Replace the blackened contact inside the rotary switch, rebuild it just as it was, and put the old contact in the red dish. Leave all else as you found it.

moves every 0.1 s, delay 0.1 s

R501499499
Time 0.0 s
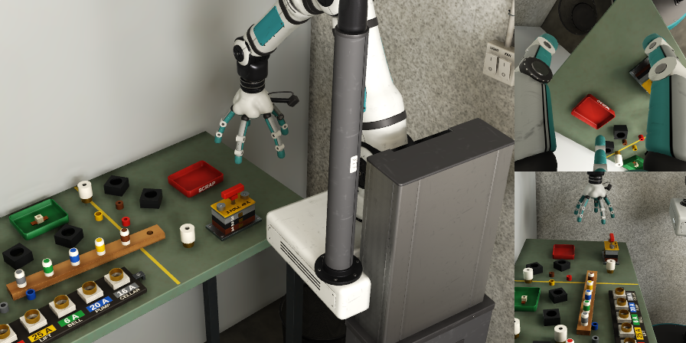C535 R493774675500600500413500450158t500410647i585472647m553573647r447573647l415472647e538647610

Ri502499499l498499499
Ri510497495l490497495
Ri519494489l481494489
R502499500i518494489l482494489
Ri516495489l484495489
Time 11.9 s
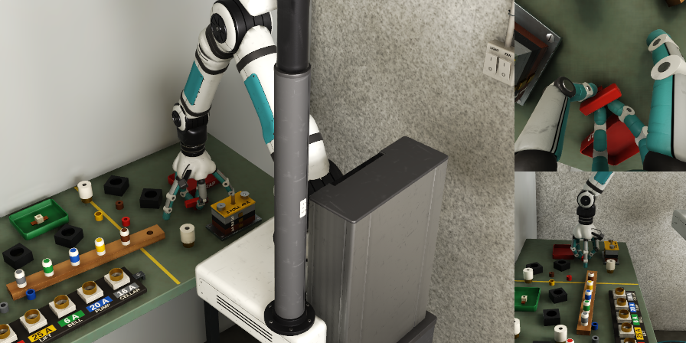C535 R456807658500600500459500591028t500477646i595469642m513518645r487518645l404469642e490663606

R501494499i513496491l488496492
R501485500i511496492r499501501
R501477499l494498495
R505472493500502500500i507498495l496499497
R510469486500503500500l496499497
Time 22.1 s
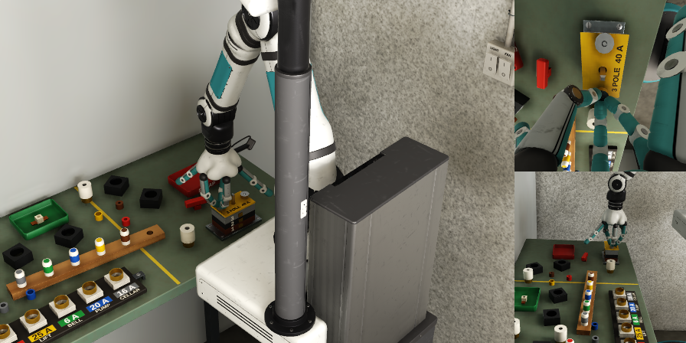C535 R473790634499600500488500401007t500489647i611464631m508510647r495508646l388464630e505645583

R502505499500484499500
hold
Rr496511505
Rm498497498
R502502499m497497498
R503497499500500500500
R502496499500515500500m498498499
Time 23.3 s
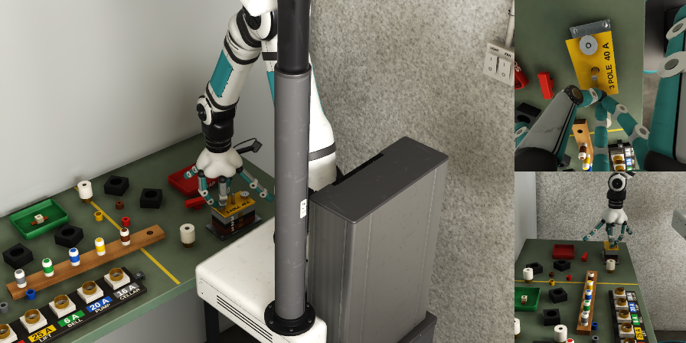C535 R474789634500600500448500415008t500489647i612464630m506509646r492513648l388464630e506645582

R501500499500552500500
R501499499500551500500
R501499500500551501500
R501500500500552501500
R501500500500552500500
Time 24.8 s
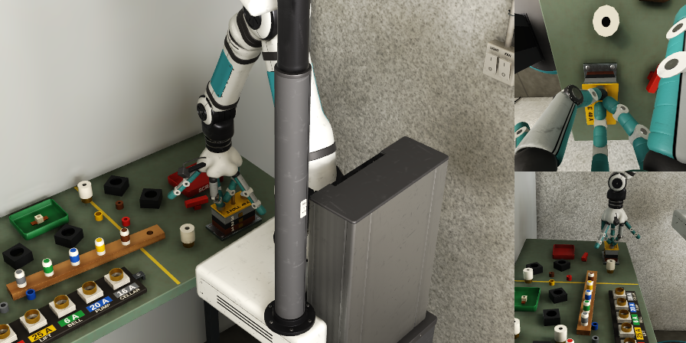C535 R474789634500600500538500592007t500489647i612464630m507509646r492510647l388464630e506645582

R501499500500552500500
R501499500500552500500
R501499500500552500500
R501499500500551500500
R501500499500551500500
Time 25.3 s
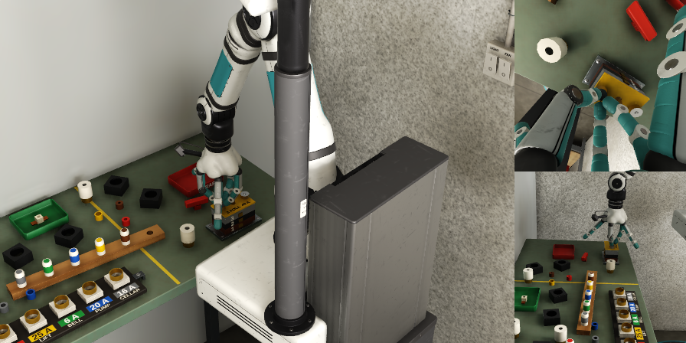C535 R474789634500600500598500519007t500489647i612464630m507509646r492510647l388464630e506645582

R501500499500552500500
R501501500500542500500
R501505500501521500500
R501507500501495500500
R501504499500469500500
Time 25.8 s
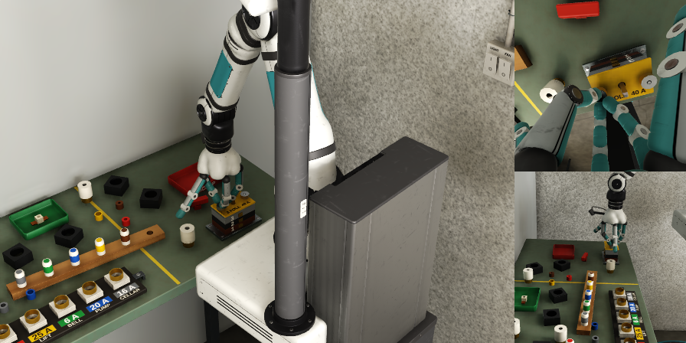C535 R474790634500600500584500445007t500489647i612464630m507509646r492510647l388464630e505645583

R501503499500453500500
R501503499500448500500
R501503499500447500500r502499499
R501503499499447500500
R501503499499447500500r502498499
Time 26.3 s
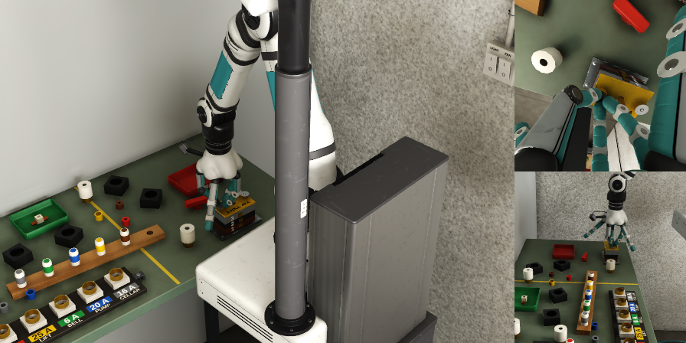C535 R473790634500600501598500520007t500489646i612464630m507509646r492510647l388464630e505645582

R501503499500447500500
R501503499500447500500t500499500r503498499
R501503499500447500500
R502503499500447500500r503497499
R502503499500447500500
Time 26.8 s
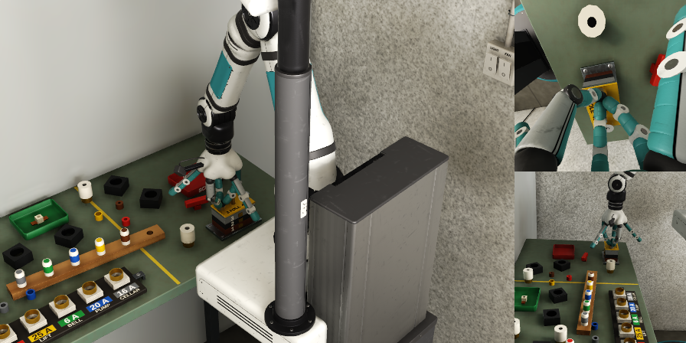C535 R473790634500600500536500593007t500489646i612464630m507509646r492509647l388464630e505645583

R501503499500447499500
R501504498500448499500t500500501r503498499
R502504498499448500500
R502504498499447500500
R502504499499447500500r503498499
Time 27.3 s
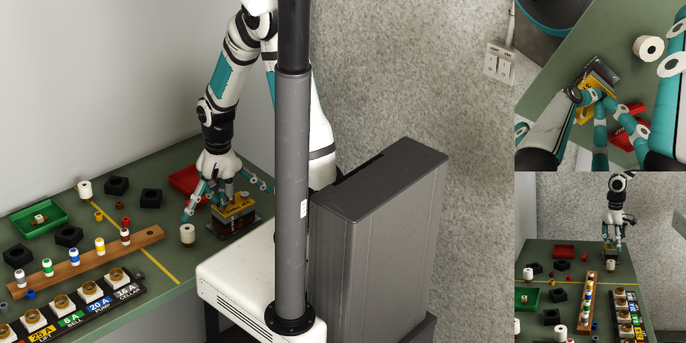C535 R473790634500600501434499575007t500489647i612464630m508509647r493509647l388464630e505645583

R502504499500447499500
R502504499500447499500
R502504498499447500500
R502504499499447500500
R502504499500447500500r503498498
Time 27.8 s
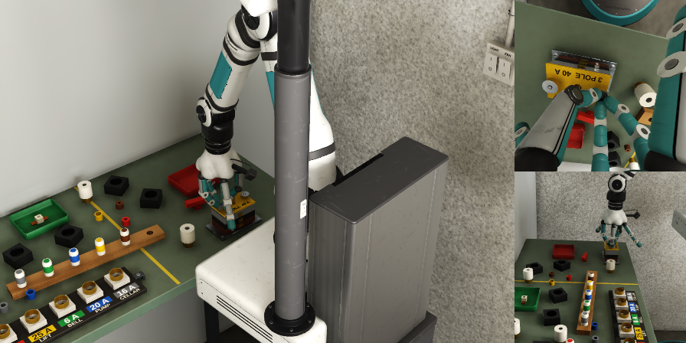C535 R473790634500600500400500496007t500489647i612464630m508509647r493509647l388464630e505645583

R502504499500447499500
R502504499500447499500
R502504499500447500500r503497498
R503504499500447500500
R502504500500447499500m498499500
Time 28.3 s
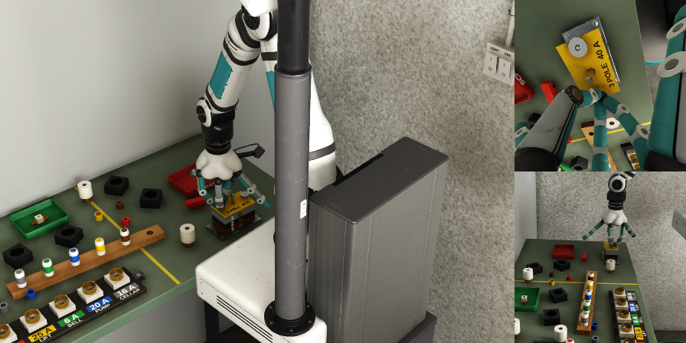C535 R473790634499600501458500409007t500489647i612464630m507510647r493509647l388464630e505645582

R502504500500452499500
R502504500499472500500m499498500
R502504500499490500500
Rt500499500
hold
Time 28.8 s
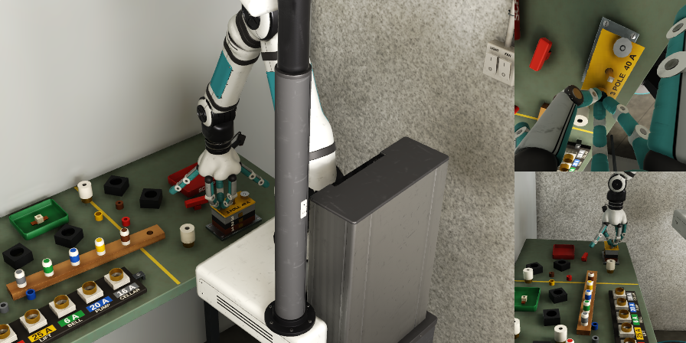C535 R473790634500600500511500401007t500489647i612464630m506510647r492509647l388464630e505645583

R502503500r505498498
R502499501
R502495501500505500500
R501495501501524500500r502500499
R501497500501542500500m499500499
R501499499500550500500r500501500
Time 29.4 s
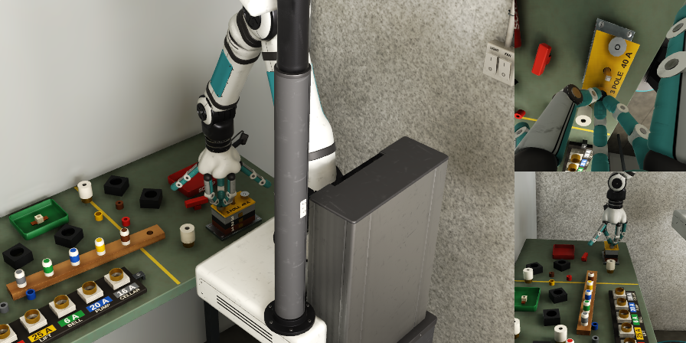C535 R474788634500600500486500401006t500488647i612464630m508508647r494508646l388464630e506645581

R501500500500552500500t500501500
R501500500500552500500
R501499500500551500500m499500500
R501499500500551500500
R501500500500552501500
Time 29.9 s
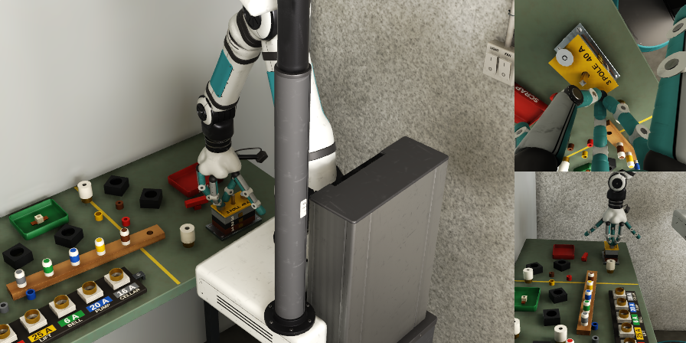C535 R474788634500600500414500448006t500489647i612464630m507509647r493509647l388464630e506645581

R501500499500552501500
R501499499500551500500
R501499500500551500500
R501500500500552500500
R501500500500552500500
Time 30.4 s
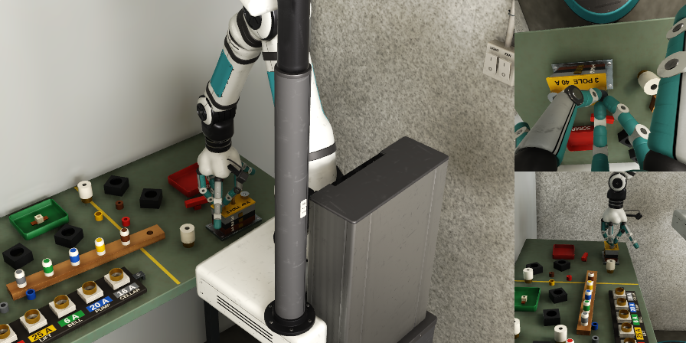C535 R474788634500600500410500543006t500489647i612464630m508509647r493509647l388464630e506645581

R500499500500551500500
R501499500500551501500
R501499500500552501500
R501499499500552500500
R501500499500551500500
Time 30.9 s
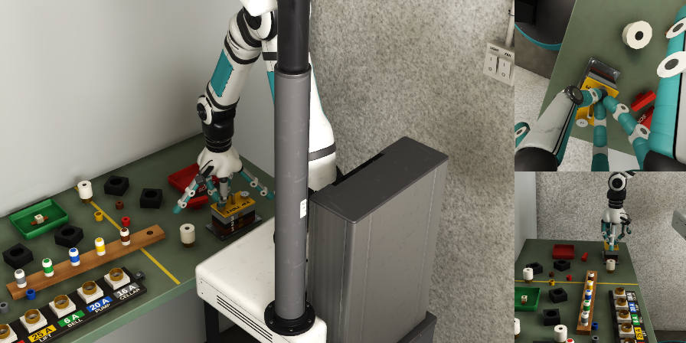C535 R474788634500600500487500599006t500489647i612464630m508509647r493509647l388464630e506645581

R501500500500551500500
R501499500500552500500
R501499500500552501500
R501500500500551501500
R501500500500551500500
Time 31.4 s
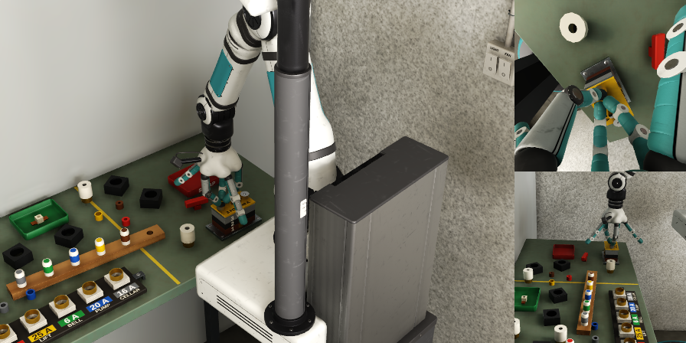C535 R473788634500600500576500565006t500489647i612464630m508509647r493509647l388464630e506645581

R501499500500552500500
R501499499500552500500
R501499499500552500500
R501500500500550500500
R501503500500533500500
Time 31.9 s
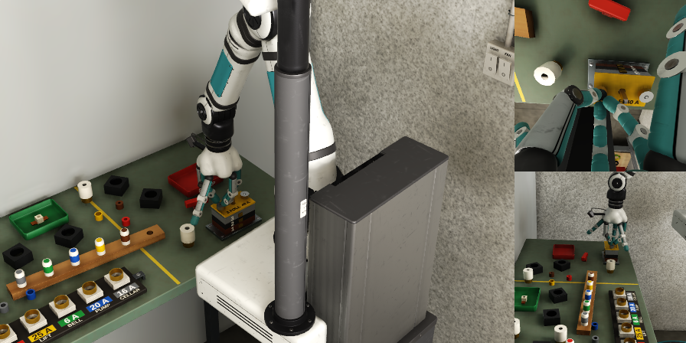C535 R473788634500600500596500471006t500489647i612464630m508509647r493509647l388464630e506645581

R501507500
R501506500500485500500
R501504500500461500500
R501504500500450500500r500501501
R501504500500447500500
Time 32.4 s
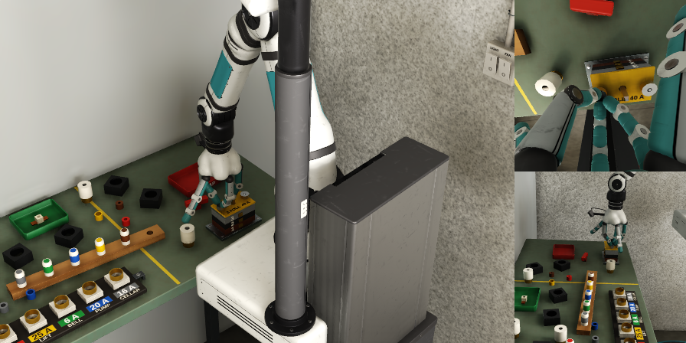C535 R474790634500600500595500469006t500489647i612464630m508509647r494508646l388464630e505645583

R501504500500447500500r500501502
R501504499500447500500
R501504499500447501500
R500504499500447501500r499502502
R500504499500447500500
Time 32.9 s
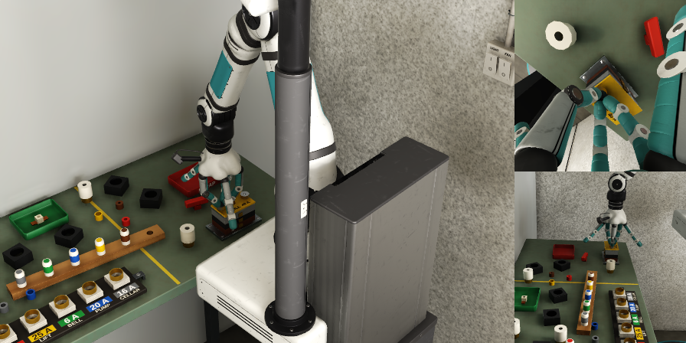C535 R474790634500600500578500563006t500489647i612464630m508509647r494508646l388464630e505645582

R500504499500447500500t500500499r499503502
R501504499499447500500t500500499
R501504499499447500500r499504503
R501504499500447500500r498505503
R501504498500447500500
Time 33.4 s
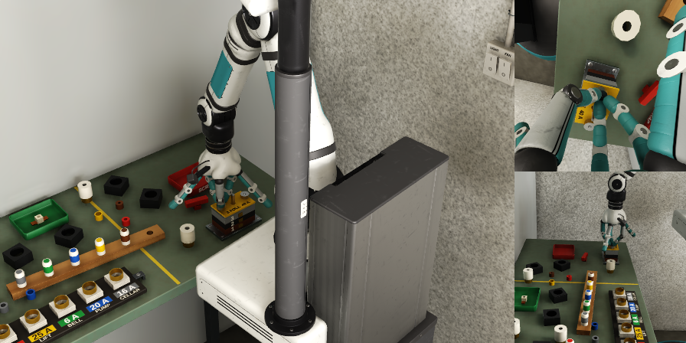C535 R474790634500600500490500599005t500489646i612464630m508509647r494507646l388464630e505645582

R501504498499447500500t500501500r498506503
R501504498499447499500r498507503
R502504498499448499500r498507504
R502504498499448500500
R502504499500447500500m498500499r498507504
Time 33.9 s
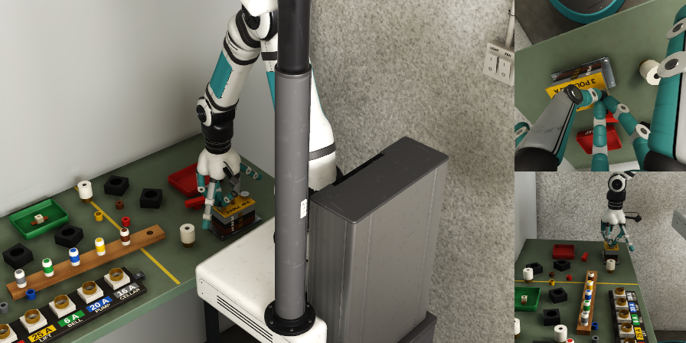C535 R473790634500600500407500537005t500489646i612464630m508509647r494507646l388464630e505645582

R502504498500447499500r497508504
R502505498499447499500m497499499
R502505499499447499500m498499499r497508504
R502505499500447499500
R502505499500447499500m498498499r497508504
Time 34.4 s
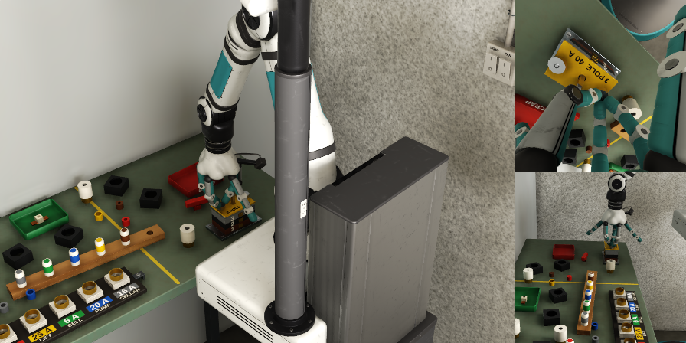C535 R473789634499600500413500451006t500489646i612464630m508510647r494508646l388464630e505645582

R502505499500447499500r497509504
R503505499500447499500
R503505499500447500500m498497499r497509505
R502505499499459500500
R502505499500480499500m498497498
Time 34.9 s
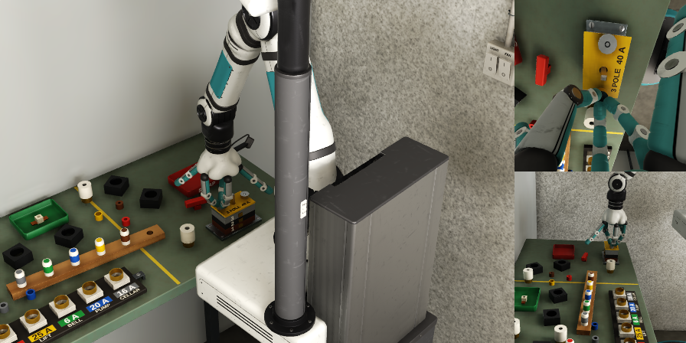C535 R473789634499600500494500400006t500489646i612464630m507510647r493508646l388464630e505645582

Rm498497498
Rr497510505
Rm499498499
R502502500m499499499
R503498500r497511505
R502496500500511500500
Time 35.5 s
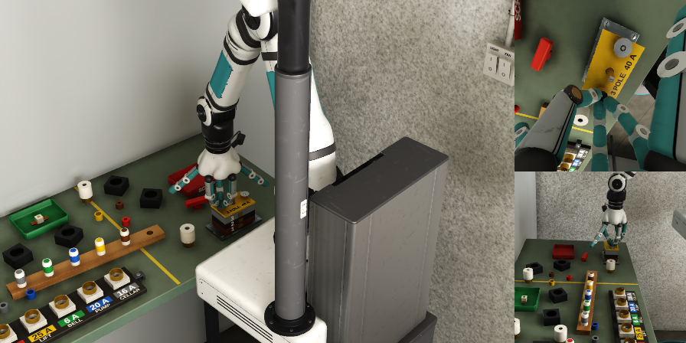C535 R473789634500600500511500401006t500489646i612464630m507510647r493508646l388464630e505645582

R501497499500532500500r499507503
R501498499500546500500r502495498
R501500500500551500500r502492496
R501500500500552500500r502492496
R501499500500552500500
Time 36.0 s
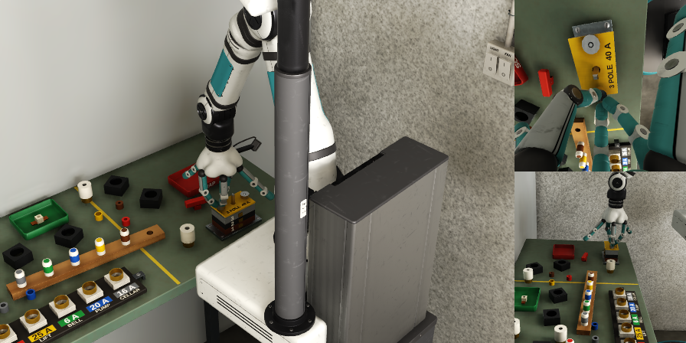C535 R474788634500600500451500413009t500489646i612464630m506509646r492513649l388464630e506645581

R501499499500551500500
R501500500500551500500
R501500500500552500500
R501499500500552500500
R501499500500551500500
